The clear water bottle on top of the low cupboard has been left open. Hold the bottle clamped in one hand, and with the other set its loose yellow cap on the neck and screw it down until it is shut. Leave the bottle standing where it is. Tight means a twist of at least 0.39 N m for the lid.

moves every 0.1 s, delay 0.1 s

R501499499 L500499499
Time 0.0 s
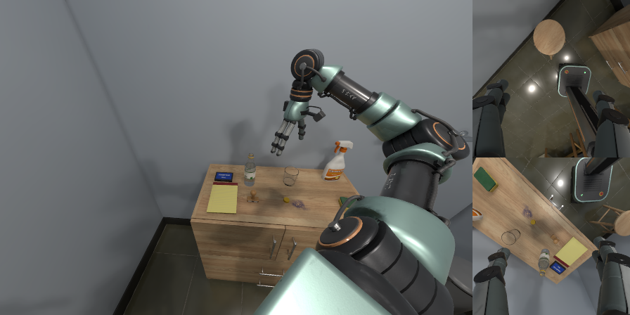C536 R548570369500600500424500435126t500425646i512574647m488574647e603546323 L397592226500600500576500564126t500575645i512426647m488426647e399519147

R501497499e500498500 L500497499
R501492498e500494500 L501493498e499494500
R500486498e500487500 L501486498e499489499
R500479498e501473497 L500479498e501480500
R500473499e502458492 L500474499e504471501
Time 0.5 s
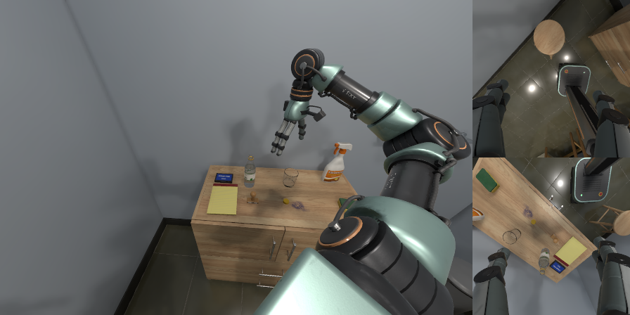C536 R548569368500600500424500435126t500425646i512574647m488574647e603545322 L397591225500600500576500564126t500575645i512426647m488426647e399519147

R501472499e502458493 L500473499e504470501
R501474499e500470497 L501475499e502474501
R500476499e500476499 L501476499e501476500
R500477499e500478500 L500477499e500478500
R500478499e500480501 L500478499e500479500
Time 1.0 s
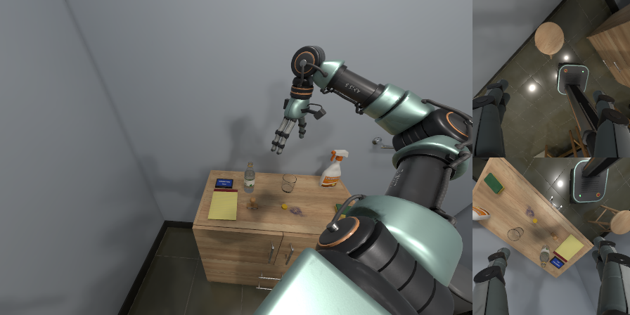C536 R548568369500600500424500435126t500425646i512574647m488574647e604541320 L397590226500600500576500564126t500575645i512426647m488426647e401518147

R500477499e500479500 L501478499e500479500
R501476499e500478500 L501477499e500477500
R501476498e500477500 L500476498e500477500
R501476498e500477500 L500477498e500477500
R501478499e500480501 L500479499e499479500
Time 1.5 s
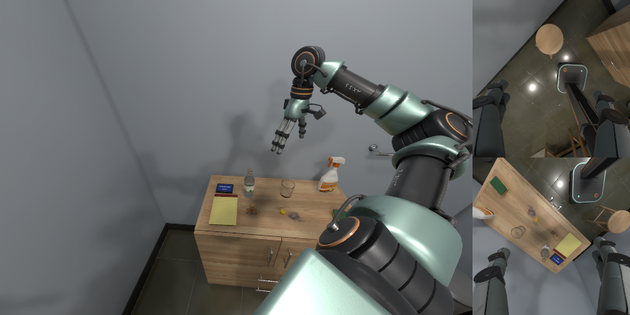C536 R548568368500600500424500435126t500425646i512574647m488574647e604540320 L397590226500600500576500564126t500575645i512426647m488426647e400517147

R500482499e498495507 L501483499e495484500
R500489499e497507509 L501489499e495492499
Re498507505
hold
hold
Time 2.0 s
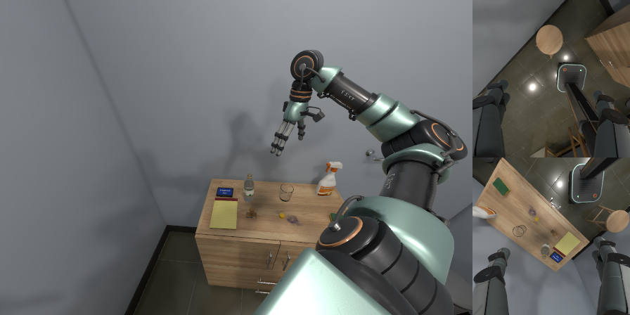C536 R548570369500600500424499435126t500425646i512574647m488574647e603547323 L397592226500600500576500564126t500575645i512426647m488426647e399519147

hold
hold
R500501500501501500500
R497507508502502501500e499507502
R493516518504504503500e496516507
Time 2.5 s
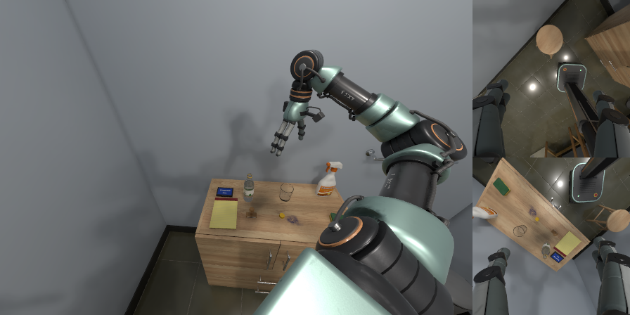C536 R548571369500600501423500436126t500425646i512574647m488574647e603547323 L397592226500600500576500564126t500575645i512426647m488426647e399519147

R489526528506507504500e493526510
R486533535508509505500e490535513
R484538538509510506500e487539513
R484538536509510506500e485538511
R485534530508509504500
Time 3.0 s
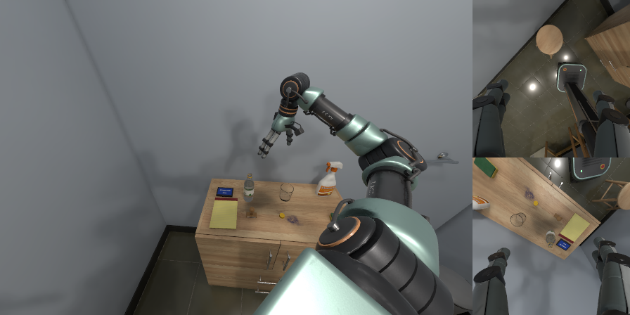C536 R540588388492599514414500449126t500425646i512574647m488574647e597564329 L397592226500600500576500564126t500575645i512426647m488426647e399519147

R488528523507507503500
R492518514505505502500
R497508505503503501500
hold
hold
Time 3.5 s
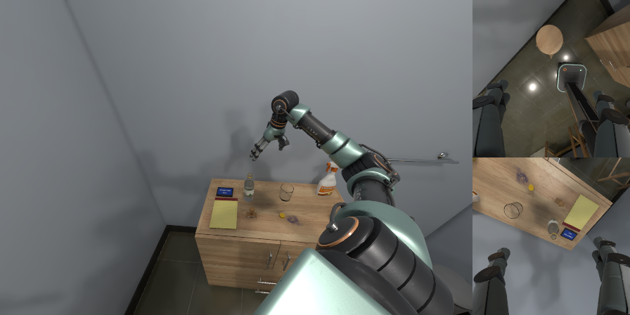C536 R536597395490597522410501456126t500425646i512574647m488574647e594573331 L397592226500600500576500564126t500575645i512426647m488426647e399519147

hold
hold
hold
R501498498
R501498497
hold
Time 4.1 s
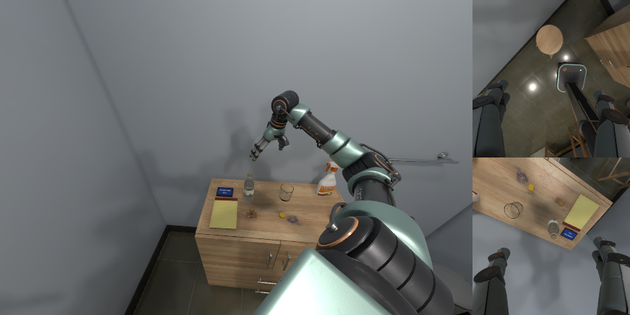C536 R536597395490597522410501456126t500425646i512574647m488574647e594572331 L397592226500600500576500564126t500575645i512426647m488426647e399519147

hold
R501499499t500501500i500499500m500499500 L500499499501500500500t500499500i500501500m500501500
R499502502501501501500t500509500i500491500m500491500 L497498504503498499500t500491500i500509500m500509500
R497506504502502501500t500512500i500488500m500488500 L494497509506496498500t500492502i500503501m500503501
R495512508503504501500t500511500i500489500m500489500 L489496516510494497500t500488503i500509502m500509502
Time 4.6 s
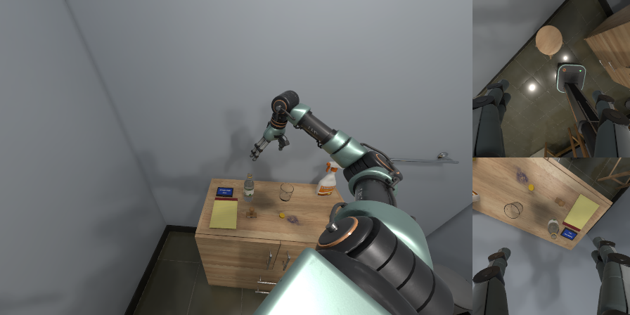C536 R536597395490597522410500456126t500428646i512571647m488571647e594572331 L396591226500600502576499565126t500572646i512429647m488429647e399520147

R493518511504505502500t500508499i500490499m500490499 L485494522514492496500t500498499i500504499m500504499
R492522513505505502500t500506500i500489500m500489500 L482494525515490494500i500502499m500502499
R492524514505505502500t500506500i500489500m500489500 L480493525515489493500t500502498i500501499m500501499
R492525513505506502500t500506500i500488500m500488500 L480493524515489493500t500499499i500502499m500502499
R492525513505506502500t500507500i500496500m500496500 L481494524515489493500t500494502i500505501m500505501
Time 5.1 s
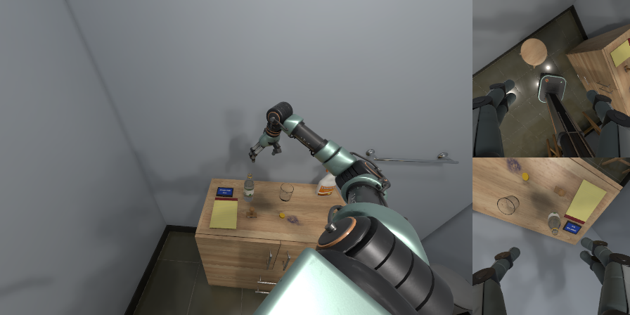C536 R533607402489595530407500464093t500442646i512552647m488552647e590581331 L389589239508597524564477573113t500566646i512435647m488435647e393534145

R492526512505506502500t500508500i500496500m500496500 L480495523515489492500t500482503i500514502m500514502
R492526510505505502500t500509500i500497500m500497500 L479495521514489492500t500497501i500503501m500503501e490545504
R492527509505505502500t500499500i500496500m500496500 L479496520514489491500t500493500i500506500m500506500e489548508
R492527508505505502500t500508500i500489499m500489499 L479498519513489490500t500509497i500493498m500493498e493537507
R492527507505505501500t500503500i500499500m500499500 L479499519513489489500t500507498e495531508
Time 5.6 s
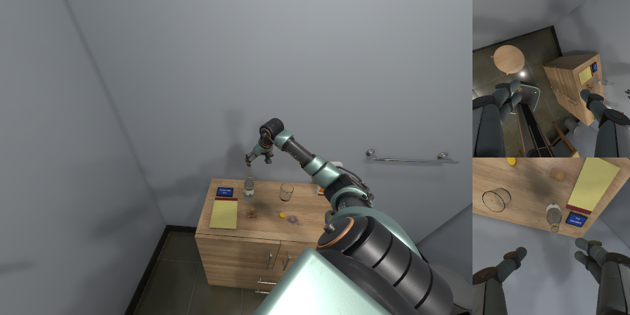C536 R528621409489592538404500473075t500452646i512544647m488544647e585593329 L378586251514585550544449574095t500556648i512444648m488444648e387555147

R492528506505505501500t500508500i500496500m500496500 L480500518512489489500
R492527505505505501500t500500499i500505500m500505500 L480502518512489488500
R493524503504505501500 L481504517511490488500i500499500m500499500
R495520501503504500500 L484505515509491489500
R496515500503502500500 L488504512507493491500
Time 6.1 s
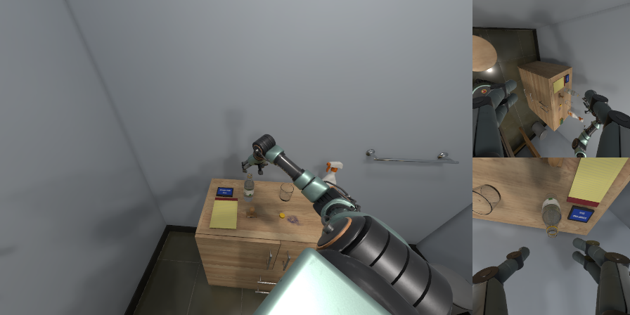C536 R524636412491588546402500482069t500456645i512542647m488542647e578604326 L367587262519569570516428567107t500563646i512438646m488438646e386573152

R498509500502501500500 L492503509505494493500
R499505500501501500500 L495502505504496495500
L499501502
hold
hold
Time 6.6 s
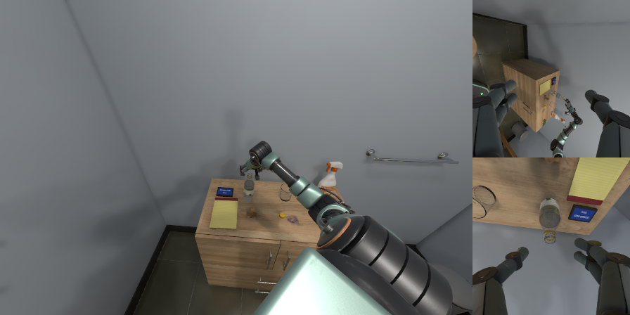C536 R522641413493587549401500485071t500455645i512544646m488544646e575608324 L363589267520560577502421561108t500563646i512438647m488438647e386582156

hold
R501499499
L501498498
L502498497
L502498497
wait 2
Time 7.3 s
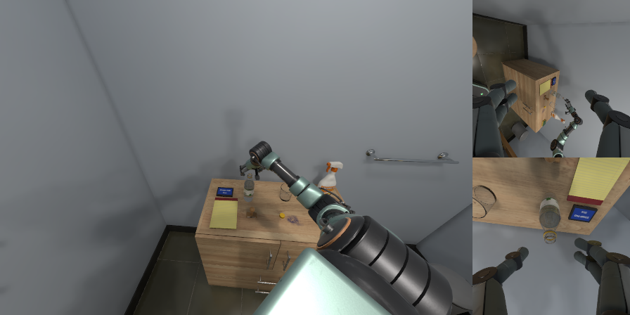C536 R522641413493587549401500485071t500455645i512544646m488544646e575608324 L363588267520560577502421561108t500563646i512438647m488438647e386581155

R501505503t500503500i500497500m500497500
R501513507t500506500i500495500m500495500
R500520511i500495500m500495500
R500523514t500505500i500495500m500495500
R500522513t500505500i500495500m500495500
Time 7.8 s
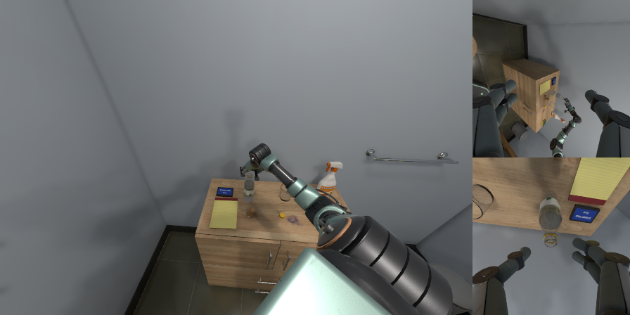C536 R522646416493587549401500485063t500460645i512540646m488540646e572610324 L363588267520560577502421561108t500563646i512438647m488438647e386581156

R500518511t500505500i500495500m500495500
R500513508t500505500i500495500m500495500
R500510505t500504500i500495500m500495500
Rt500504500i500495500m500495500
Rt500504500i500495500m500495500
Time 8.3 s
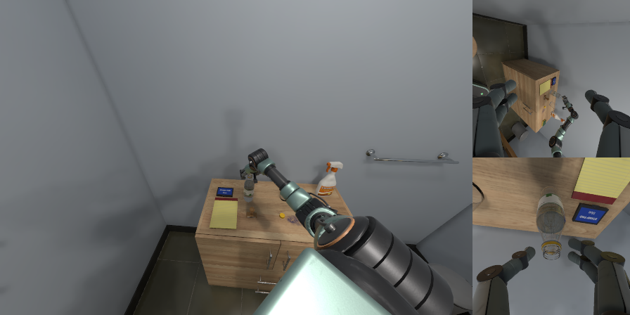C536 R522655421493587549401500485050t500467645i512533646m488533646e566613324 L363588267520560577502421561108t500563646i512438647m488438647e386581155

Rt500504500i500495500m500495500
Rt500504500i500495500m500495500
Rt500504500i500495500m500495500
Rt500504500i500495500m500495500
Rt500504500i500495500m500495500
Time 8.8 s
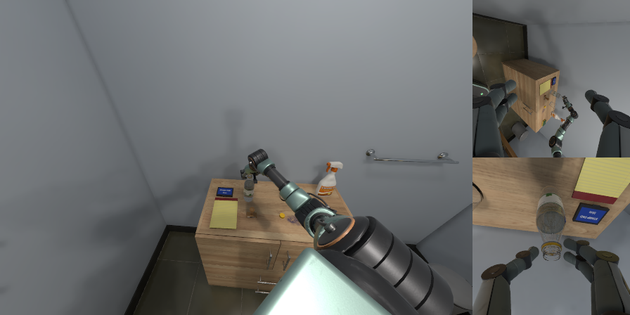C536 R522655421493587549401500485037t500473645i512526646m488526646e566613324 L363588267520560577502421561108t500563646i512438647m488438647e386581155

Rt500504500i500495500m500495500
Rt500504500i500495500m500495500
Rt500504500i500495500m500495500
Rt500504500i500495500m500495500
Rt500504500i500501500m500495500
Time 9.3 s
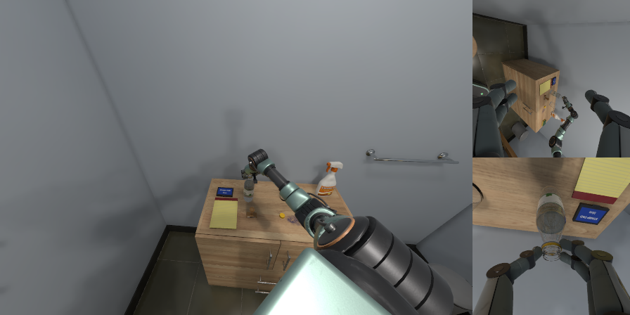C536 R522655421493587549401500485024t500479645i512520647m488519646e566613324 L363588267520560577502421561108t500563646i512438647m488438647e386581155

Rt500499500i500501500m500495500
Rm500495500
Rt500505499i500494499m500497499
Rt500515495i500488496m500491496
Rt500516494i500487495m500490495
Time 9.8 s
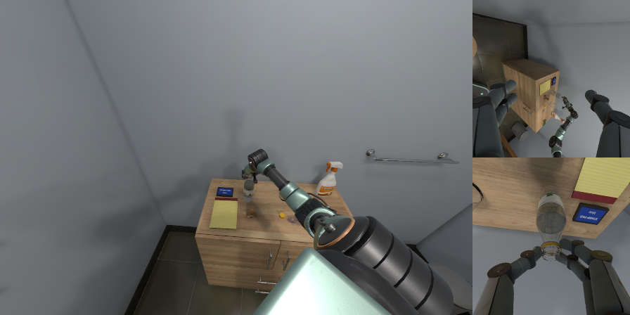C536 R522655421493587549401500485020t500480645i512520647m488514647e566613324 L363588267520560577502421561108t500563646i512438647m488438647e386581155

Rt500515494i500486495m500489495
Rt500516493i500485495m500489495
Rm500489495
R501499500t500517493i500484494
Rm500488495
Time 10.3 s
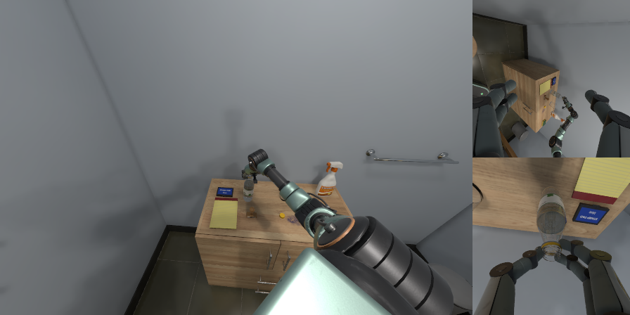C536 R522655421493587549401500485016t500483645i512519646m488512645e565613324 L363588267520560577502421561108t500563646i512438647m488438647e386581155

R501499500t500518492
Ri500483494
Rt500519492
Ri500482493m500487494
R501495498t500520491 L500500500501499498500
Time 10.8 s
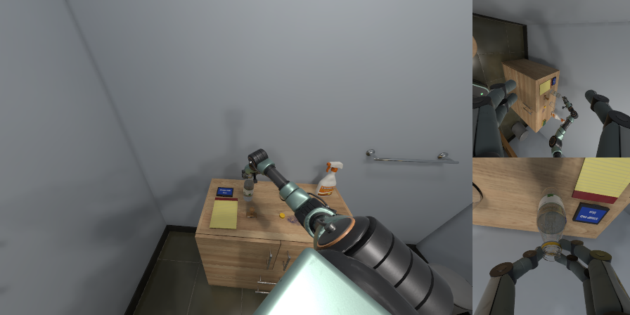C536 R522655422493587549401500485016t500483645i512519646m488512645e565613324 L363588267520560577502421561108t500563646i512438647m488438647e386581155

R499488498501499500500i500481493m500486494 L497502503502497496500
R493478496501496500500t500521490i500480492m500485494 L493505508504495493500
R485471491501493500500t500522489i500479491m500484493 L490508512506494490500
R476468485500489500500 L488512515507493487500
R468469480500485500500m500485493 L488514517507492485500
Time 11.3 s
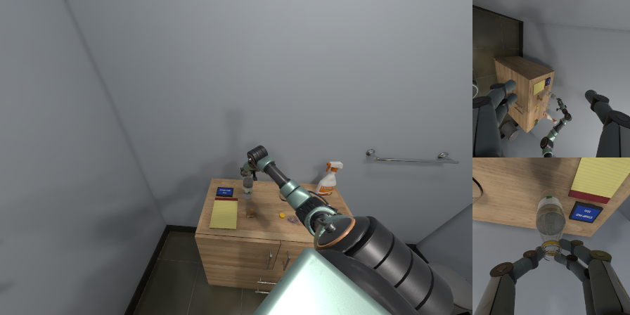C536 R519649420490587549402500480015t500483644i512518646m488512645e566612324 L360590270521554581490418557108t500563646i512438647m488438647e386587159

R462470478500482501500 L490517520507492484500
R459474477500481501500 L492518522507492484500
R460478477500481500500 L495519523506493484500
R461481478500481500500 L497520523505494484500
R461482478500481500500 L500521524505494483500
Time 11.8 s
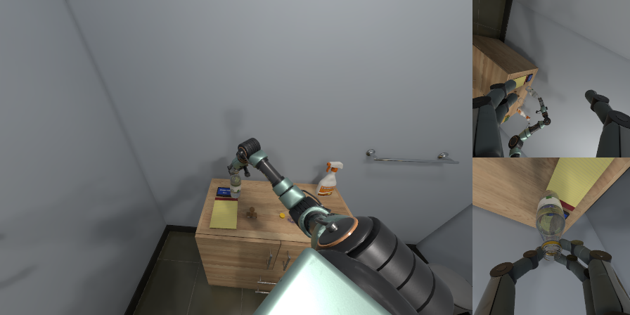C536 R499636409476587544413500451015t500483644i512519646m488512645e560613325 L355599282523538590460420544108t500563646i512438647m488438647e391604172

R460482477500480500500 L503523526504494483500
R460483477500481500500 L506523527504495483500
R461484478500481501500 L509523529503496483500
R461484478500481501500 L513524531503496482500
R460484478499481500500 L517525533502497481500
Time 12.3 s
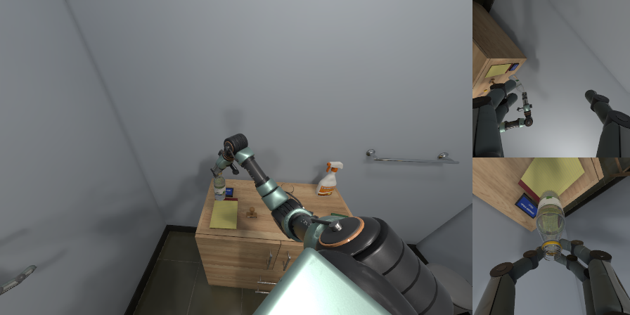C536 R478628398463587533434500425015t500483644i512519646m488512645e545615325 L357611297524524594434433534108t500563646i512438647m488438647e398616187

R460485478499481500500 L520524534502498481500
R460485478500481501500 L523522535501499482500
R461485477500481501500 L528522536501499482500
R460485477500481500500 L532520536500500482500
R461485478500481500500 L535518535500501483500
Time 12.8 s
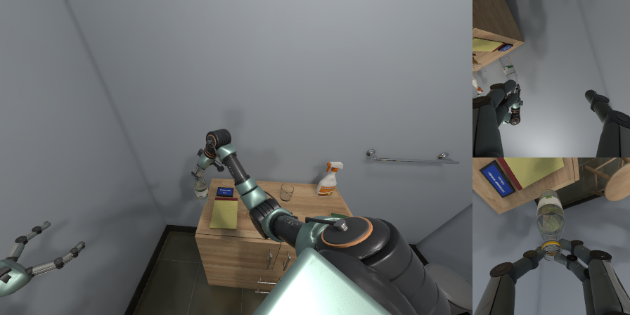C536 R456621387453587518464500407015t500483644i512519646m488512645e526613324 L368624315527512595414459530108t500563646i512438647m488438647e409624204

R459484477500481500500 L537516535500501483500
R460484477500481501500 L538514534499501484500
R459484477500481501500 L540511532499502485500
R459484477500481500500 L539509529499503487500
R459484477500482500500 L534506523499503489500
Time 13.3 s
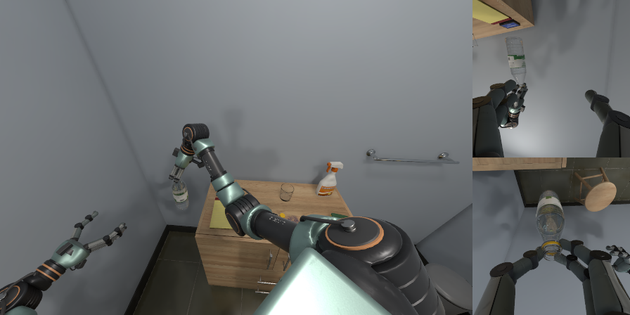C536 R435614375450587501498500400015t500483644i512519646m488512645e507605322 L387632334532504595406486532108t500563646i512438647m488438647e422626219

R460485477501482501500 L527503517499502492500
R460485477501482501500 L520502511500501494500
R464486479500484500500 L513500506500501497500
R471488482500487500500i500478491m500486494 L506499502
R479491486500491501500
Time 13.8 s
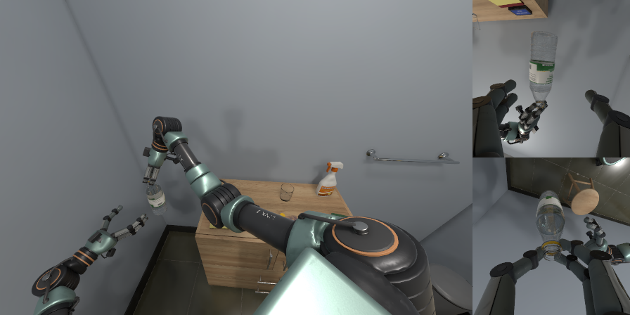C536 R414608364452587485529500404015t500484644i512519646m488512645e492590320 L399635343535500594406500535108t500563646i512438647m488438647e429626226

R487494491500494501500 L500499498500500500500
R494495495
hold
L502498499
hold
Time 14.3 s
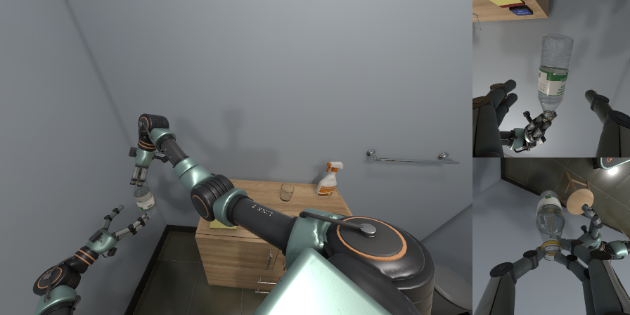C536 R406606360454586480539500408015t500484644i512519646m488512645e488583320 L400635343535500593407500535108t500563646i512438647m488438647e429626226

hold
L503498506500500501500t500494500i500505500m500505500
R502497499500499500500 L504498513500500502500
L507497521500500503500i500505500m500505500
L509498525499500503500i500505500m500505500
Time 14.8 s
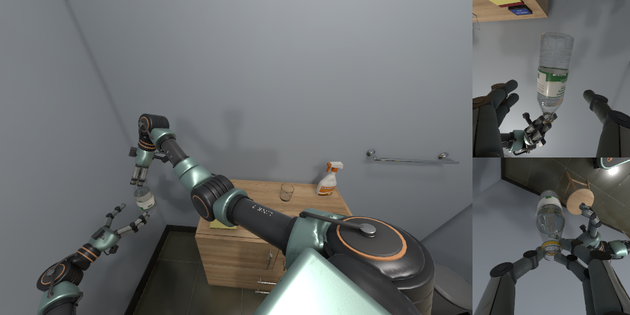C536 R406606360454586480540500408015t500484644i512519646m488512645e488583320 L400635347535501594407498535099t500558646i512442646m488442646e429624231

L509498524i500505500m500505500
R502498498 L508498520500500502500t500499500i500505500m500505500
L507499513t500497500i500506500m500506500
L505498509t500497500i500506500m500506500
L503498504t500496500i500506500m500506500
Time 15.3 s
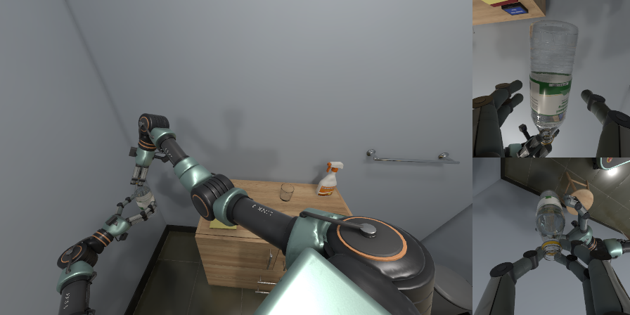C536 R406606360454586480540500408015t500484644i512519646m488512645e488583320 L404635358536502593407495536089t500555646i512449646m488449646e428618239

L502498500t500496500i500505500m500505500
Lt500496500i500505500m500505500
Lt500496500i500505500m500505500
Lt500496500i500505500m500505500
Lt500496500i500505500m500505500
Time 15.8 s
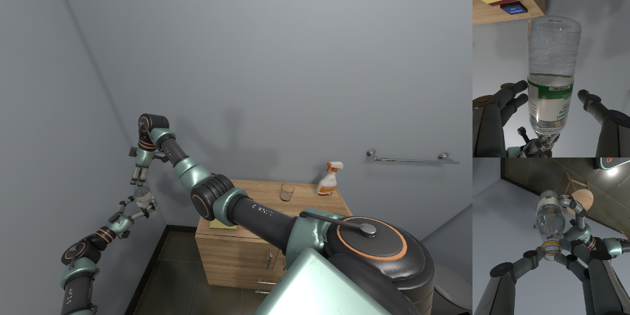C536 R406606360454586480540500408015t500484644i512519646m488512645e488583320 L404635359536502593407496536077t500550646i512456646m488456646e428618239

Lt500496500i500505500m500505500
Lt500496500i500505500m500505500
Lt500496500i500505500m500505500
Rt500521490i500477490m500487495 Lt500495500i500505500m500505500
Lt500495500i500505500m500499500
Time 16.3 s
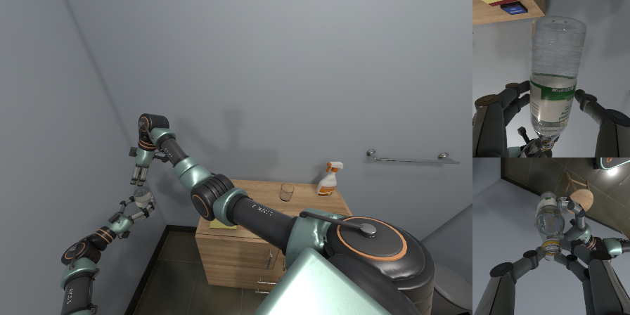C536 R406606360454586480540500408014t500484644i512519646m488512645e488583320 L404635359536502593407496536065t500544646i512463646m488463646e428618239

Lt500495500i500505500m500499500
Lt500499500i500501500m500501500
Lt500490499i500508499m500509499
Lt500480496i500516497m500517497
Lt500473493i500522494m500521495
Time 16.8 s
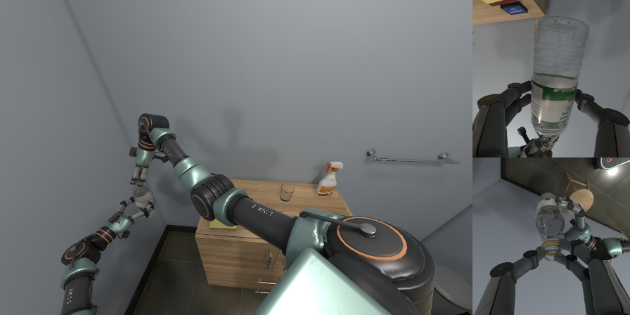C536 R406606360454586480540500408014t500484644i512519646m488511646e488583320 L404635359536502593407496536059t500540646i512466647m488464646e428618239

Li500521495
Lt500473493i500523494m500522495
hold
L501497499
hold
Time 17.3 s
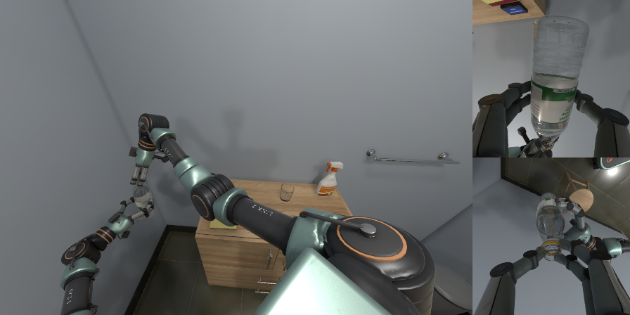C536 R406606360454586480540500408014t500484644i512519646m488511646e488583320 L404635359536502593407496536056t500539645i512467646m488465646e428618239

hold
hold
Rt500511496i500488496m500493498
Rt500499500i500499500m500499500
Rt500499500i500501500m500501500
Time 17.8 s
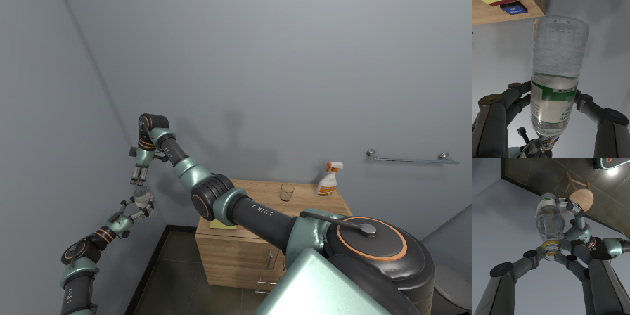C536 R406606360454586480540500408015t500483644i512519647m488512646e488583320 L404634359536502593407495536055t500539645i512467646m488465646e428618239

R502497499t500498500i500503500m500502500
R503497499t500497500i500504500m500504500 L501497498
R504496499t500492500i500508500m500513500
R507492501t500483501i500515500m500520500
R512487505t500477501i500521500m500526500
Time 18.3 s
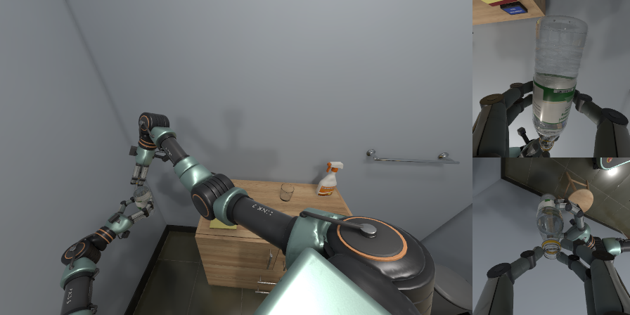C536 R407605360454586480540500408025t500478645i512523647m488517647e488583320 L404635359536502593407496536050t500536645i512470646m488468646e428618239

R523492514 L501497498500500500500
R534504522501499501500m500512500
R538520526501498501500 L502498499
R537531525502498501500
R536538523502498501500
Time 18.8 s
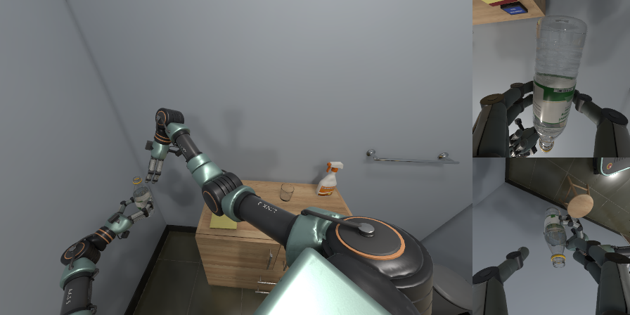C536 R421607371453586480541501409071t500456646i512544647m488543647e498589326 L404635359536502593407496536050t500536645i512470646m488469646e428618239

R535538520502498501500
R537538518503498501500 L499497497500500501500
R538536517503497500500 L498496496499500503500
R541537516503497500500 L497496495498500505500
R541536515504497500500 L496496495497500506500
